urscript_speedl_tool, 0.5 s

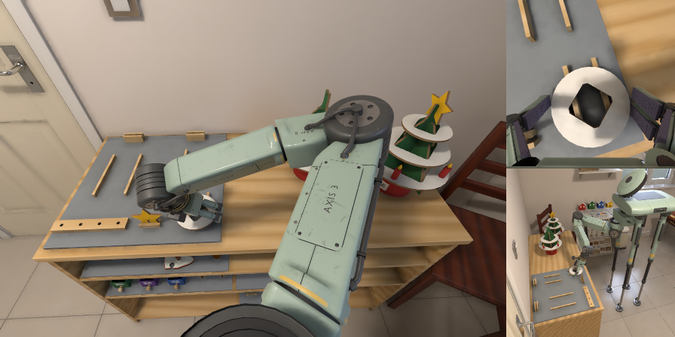R -156 569 390, 10 91 41, 97 0 -25, 120. Base. Head -3 46. Camera 595, 0 72 70, 100 0 0

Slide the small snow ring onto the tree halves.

speedl(in_tool([-0.001, 0.000, 0.002, -0.01, 0.00, 0.02]), a=5)
rq_move(28)
set_base([0.000, 0.000, 0.000])
set_head([0.00, 0.00])
